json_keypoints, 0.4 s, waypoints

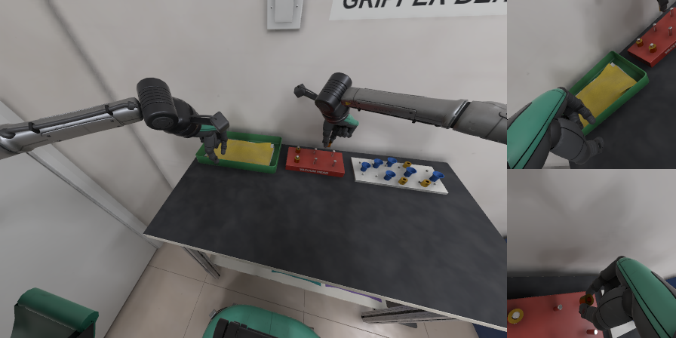R 669 -99 86, -1 -1 -100, 82 -58 0, 6, tips 17 31 124, 16 59 126, 7 45 64, -10 42 57, -21 41 51. L 493 217 129, 0 0 -100, -99 12 0, 12, tips 15 -27 124, 15 -66 126, 6 -43 74, -10 -40 66, -21 -39 60. Base. Head 14 35. Camera 172 22 447, 66 20 -73, 24 -97 -5
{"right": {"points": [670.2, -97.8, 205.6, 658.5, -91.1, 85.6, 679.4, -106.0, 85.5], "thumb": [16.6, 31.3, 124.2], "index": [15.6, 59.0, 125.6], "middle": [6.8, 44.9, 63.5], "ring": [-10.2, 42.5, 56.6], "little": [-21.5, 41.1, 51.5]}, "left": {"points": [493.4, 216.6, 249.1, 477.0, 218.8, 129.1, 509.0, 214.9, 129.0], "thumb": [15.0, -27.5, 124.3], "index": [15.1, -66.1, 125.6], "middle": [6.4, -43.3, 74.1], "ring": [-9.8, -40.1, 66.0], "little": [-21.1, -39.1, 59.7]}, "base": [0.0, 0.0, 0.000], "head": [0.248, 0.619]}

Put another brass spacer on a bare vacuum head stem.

{"right": {"points": [669.3, -68.3, 196.6, 660.0, -63.1, 76.7, 676.3, -74.7, 76.6], "thumb": [16.6, 39.3, 122.2], "index": [16.8, 51.2, 123.3], "middle": [6.7, 44.8, 64.2], "ring": [-10.5, 41.9, 56.9], "little": [-20.7, 40.8, 51.9]}, "left": {"points": [493.4, 216.5, 249.1, 476.9, 218.7, 129.2, 509.0, 214.8, 129.0], "thumb": [14.9, -27.6, 124.3], "index": [14.7, -66.6, 125.1], "middle": [6.4, -43.4, 74.3], "ring": [-9.8, -40.0, 65.4], "little": [-20.8, -39.0, 59.7]}, "base": [0.0, -0.1, 0.000]}
